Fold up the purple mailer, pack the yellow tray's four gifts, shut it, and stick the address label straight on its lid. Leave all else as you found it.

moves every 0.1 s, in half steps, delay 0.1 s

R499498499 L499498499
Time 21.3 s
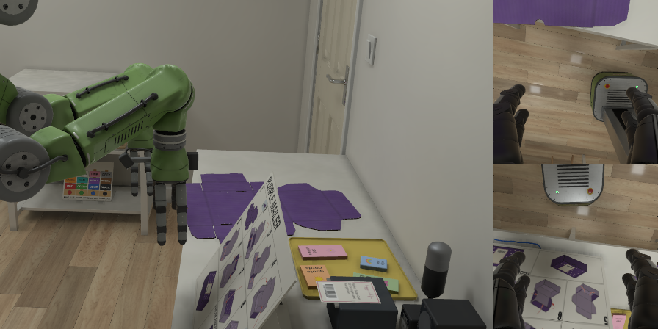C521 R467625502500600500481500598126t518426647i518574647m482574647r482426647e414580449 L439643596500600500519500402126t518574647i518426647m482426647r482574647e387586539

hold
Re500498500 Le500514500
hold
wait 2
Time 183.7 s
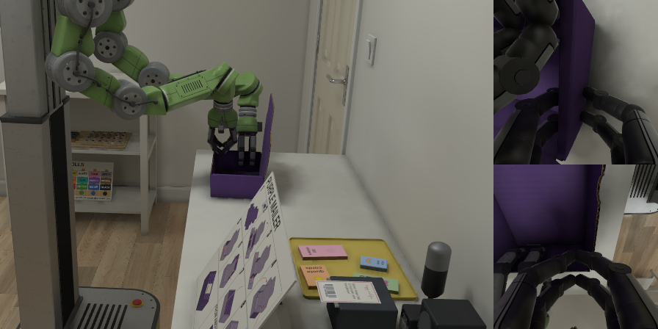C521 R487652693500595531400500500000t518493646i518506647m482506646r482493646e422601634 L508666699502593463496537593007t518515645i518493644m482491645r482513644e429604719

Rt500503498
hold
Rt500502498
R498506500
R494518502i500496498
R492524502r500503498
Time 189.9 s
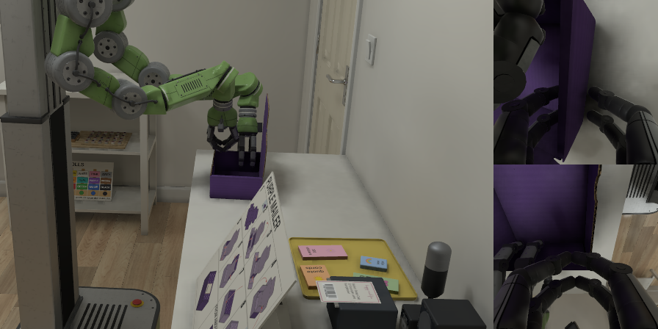C521 R487651693500595531400500500000t518489643i518502642m482505643r482492642e422601633 L508666698502593463496538593031t518524647i518477647m482476646r482524647e429604719

Rt500505498i500493497m500493497r500507497
Rt500521490i500473483m500473484r500527484
Rt500531482i500461468m500461470r500540470
Rt500525484i500468473m500467474r500533475
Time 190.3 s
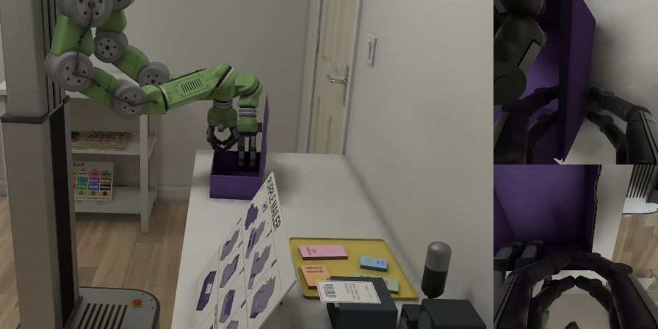C521 R487651693500595531400500500000t518490643i518501642m482504642r482493642e422601633 L508666698502593463496538593031t518524647i518477647m482476646r482524647e429604719

Rt500518489i500475481m500475483r500525483
Rt500511493i500483489m500483490r500517490
Rt500504497i500492495m500492496r500508496
Rt500498501i500501501m500502501r500499501
Rt500494502i500508503m500508503r500493503
Rt500494502i500507503r500493503
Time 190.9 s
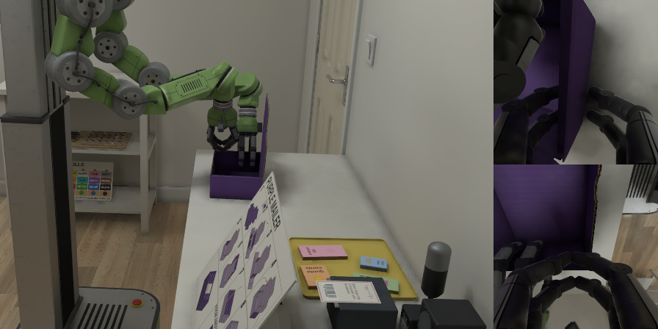C521 R487651693500595531400500500000t518489643i518501642m482505642r482493642e422601633 L508666698502593463496538593031t518524647i518477647m482476646r482524647e429604719

Rt500503499i500497498m500497498r500503498
Rt500519491i500476485m500476486r500525486
Rt500530482i500462470m500462471r500539471
Ri500467473m500467475r500533475
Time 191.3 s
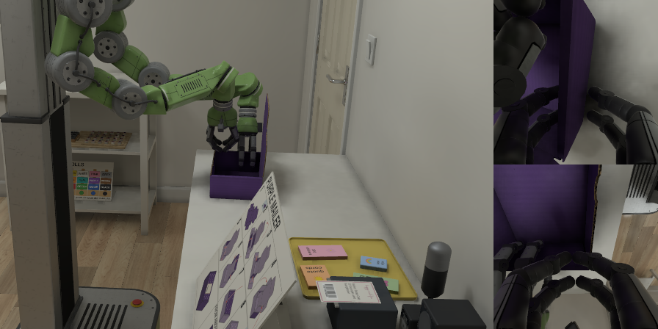C521 R487651693500595531400500500000t518490643i518501642m482505641r482493642e422601633 L508666698502593463496538593031t518524647i518477647m482476646r482524647e429604719

Rt500518489i500475482m500475483r500525483
Rt500512493i500483489m500483490r500517490
Rt500505497i500492496m500492496r500508496
Rt500498500i500501501m500501501r500499501
Rt500493502i500508504m500508504r500492503
Ri500508504
Rt500503500i500498499m500497499r500503499
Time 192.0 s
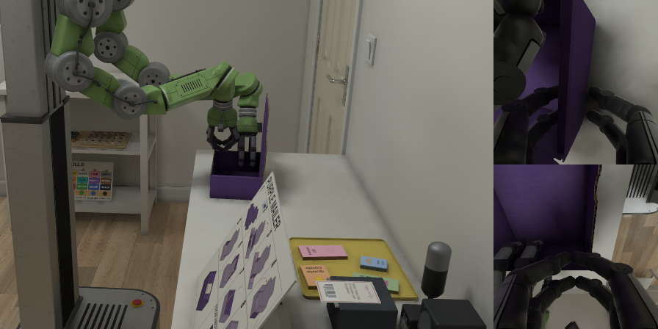C521 R487651693500595531400500500000t518487643i518503643m482507642r482491643e422601633 L508666698502593463496538593031t518524647i518477647m482476646r482524647e429604719

Rt500519492i500476485m500476486r500524487
Rt500530482i500462469m500462471r500539472
Rt500524485i500469475m500469476r500532477
Rt500517490i500477484m500477485r500523485
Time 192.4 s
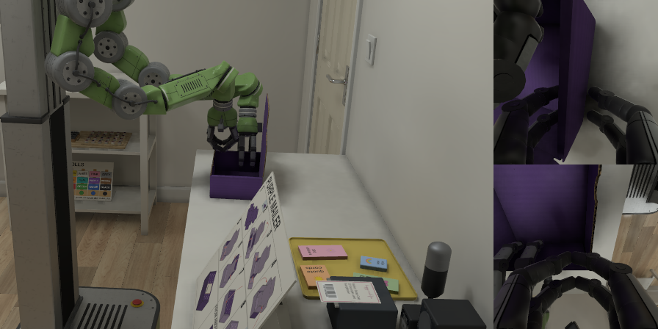C521 R487651693500595531400500500000t518491642i518500641m482504641r482494641e422601633 L508666698502593463496538593031t518524647i518477647m482476646r482524647e429604719

Rt500510495i500486492m500486492r500515492
Rt500503498i500495497m500494497r500506497
Rt500496501i500504502m500504502r500496502
Rt500493502i500508504m500508503r500492503
Rm500507503r500493503
Rt500503500i500496499m500496499r500504499
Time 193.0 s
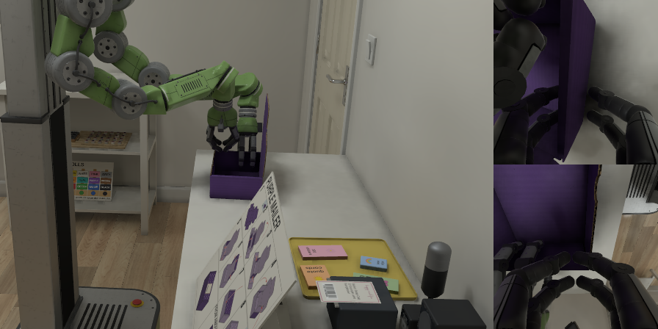C521 R487651693500595531400500500004t518485644i518506644m482509643r482489643e422601633 L508666698502593463496538593031t518524647i518477647m482476646r482524647e429604719

Rt500519491i500475484m500475486r500525486
Rt500530482i500462469m500461471r500539472
Rt500524485i500469475m500469476r500532477
Rt501517491i500478485m500477485r500523486
Rt501510495i500486492m500486492r500515492
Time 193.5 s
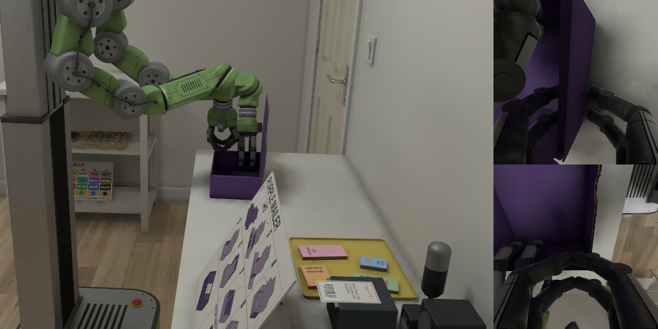C521 R487651693500595531400500500000t518490642i518500641m482504641r482494641e422601633 L508666698502593463496538593031t518524647i518477647m482476646r482524647e429604719

Rt500503498i500495497m500495497r500506497
Rt500496501i500504502m500504502r500496502
Rt500494502i500508504m500508503r500492503
Rm500507503
Rt500503500i500496499m500496499r500504499
Rt500519492i500475485m500475486r500525487
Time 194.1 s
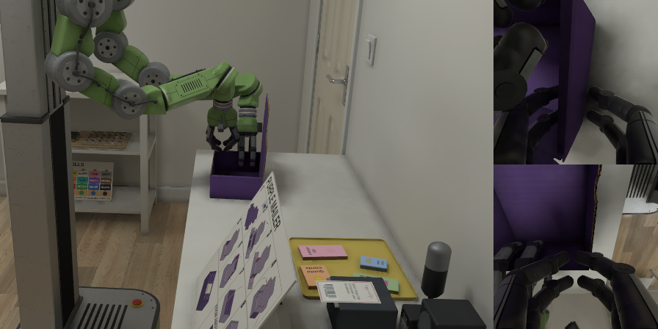C521 R487651693500595531400500500006t518485644i518507644m482511644r482488644e422601633 L508666698502593463496538593031t518524647i518477647m482476646r482524647e429604719

Rt500530482i500462469m500461471r500539472
Ri500467472m500467474
Rt500518489i500475482m500475483r500525483
Rt500512493i500483489m500483490r500517490
Rt500505497i500492495m500492496r500508496
Rt500498501i500501501m500501501r500499501
Rt500493502i500509504m500508504r500492503
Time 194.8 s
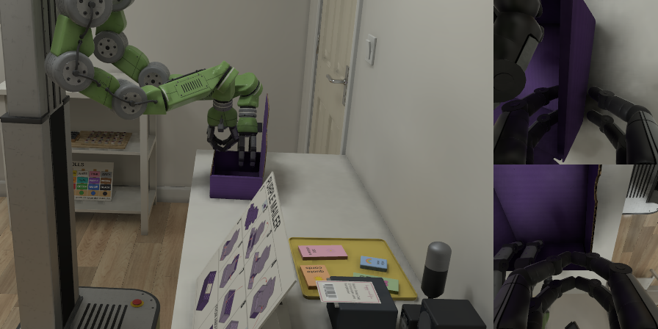C521 R487651693500595531400500500000t518490642i518500641m482504641r482494642e422601633 L508666698502593463496538593031t518524647i518477647m482476646r482524647e429604719

Ri500508504m500508503
Rt500501500i500499500m500499500r500501500
Rt500518492i500477486m500477487r500523488
Rt500530483i500462470m500462472r500538473
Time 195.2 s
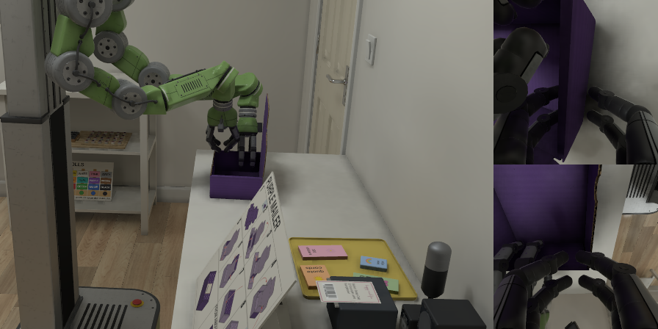C521 R487651693500595531400500500006t518484644i518507645m482510644r482488644e422601633 L508666698502593463496538593031t518524647i518477647m482476646r482524647e429604719

Ri500468474m500468475
Rt500517490i500477483m500476484r500524484
Rt500510494i500485490m500485491r500516491
Rt500503498i500493497m500494497r500507497
Rt500497501i500503502m500503502r500497502
Rt500494502i500508504m500508503r500492503
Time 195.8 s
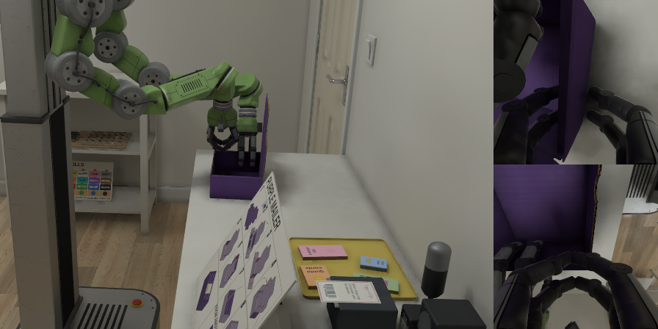C521 R487651693500595531400500500000t518490642i518501641m482504641r482494641e422601633 L508666698502593463496538593031t518524647i518477647m482476646r482524647e429604719

Rm500507503
Rt500503499i500497498m500496498r500504498
Rt500519491i500476484m500475486r500525486
Rt500530483i500462470m500462472r500539473
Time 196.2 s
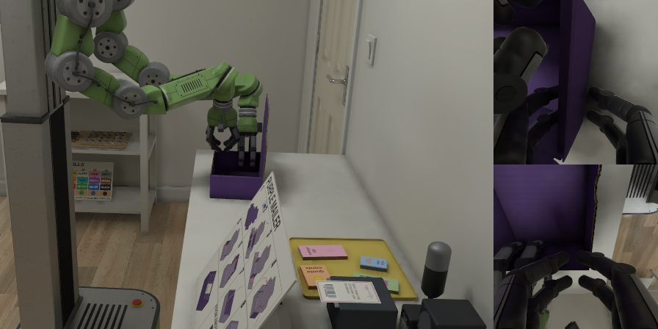C521 R487651693500595531400500500005t518485644i518506644m482510644r482488644e422601633 L508666698502593463496538593031t518524647i518477647m482476646r482524647e429604719

Rt500525484i500467473r500533475
Rt500518489i500475482m500475482r500525483
Rt500511494i500483490m500483490r500517491
Rt500504497i500492496m500492496r500508496
Rt500498501i500501501m500501501r500499501
Rt500493502i500508504m500508503r500491503
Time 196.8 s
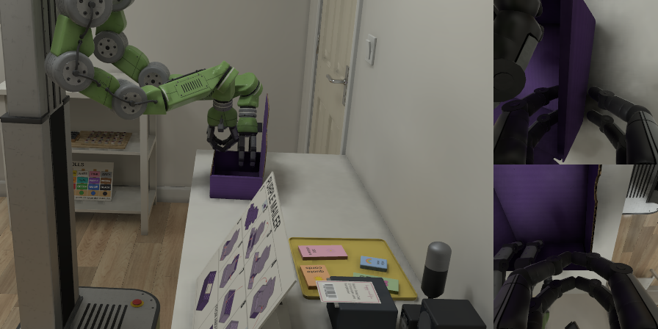C521 R487651693500595531400500500000t518490642i518501641m482504641r482494641e422601633 L508666698502593463496538593031t518524647i518477647m482476646r482524647e429604719

Rt500494502i500508504m500508503r500492503
Rt500504499i500496498m500495498r500505498
Rt500520490i500474483m500474485r500526485
Rt500531482i500461468m500461470r500540471
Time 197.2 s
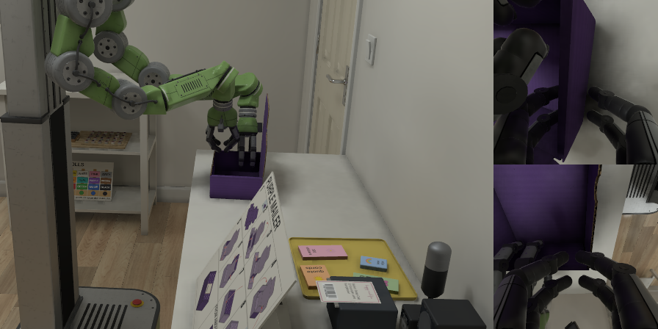C521 R487651693500595531400500500005t518485644i518506644m482510643r482488644e422601633 L508666698502593463496538593031t518524647i518477647m482476646r482524647e429604719

Rt500523486i500470476m500470477r500531478
Rt500516491i500478485m500478486r500522486
Rt500509495i500487492m500487493r500513493
Rt500502498i500495498m500496498r500504498
Rt500495502i500505503m500505503r500495503
Rt500493502i500508504m500508504r500492504
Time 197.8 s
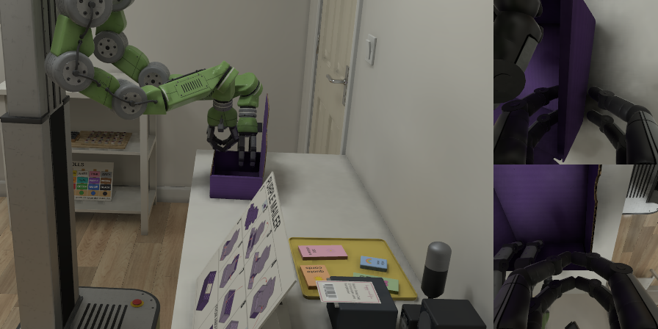C521 R487651693500595531400500500000t518490642i518501641m482504641r482493641e422601633 L508666698502593463496538593031t518524647i518477647m482476646r482524647e429604719

Rt500495502r500493503
Rt500505498i500494497m500494497r500507497
Rt500521490i500474483m500473484r500527484
Rt500531481i500461468m500460469r500540470
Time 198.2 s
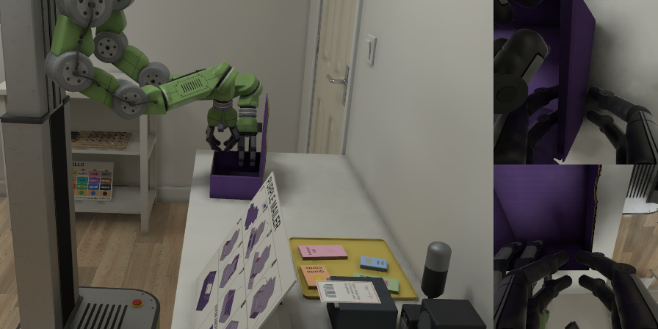C521 R487651693500595531400500500005t518485644i518506644m482510644r482488644e422601633 L508666698502593463496538593031t518524647i518477647m482476646r482524647e429604719

Rt500525484i500468473m500467474r500533475
Rt500518489i500475482m500475483r500525483
Rt500511494i500484490m500484490r500517490
Rt500505498i500492496m500492496r500508496
Rt500498501i500501501m500501501r500499501
Rt500493503i500508505m500508504r500492504
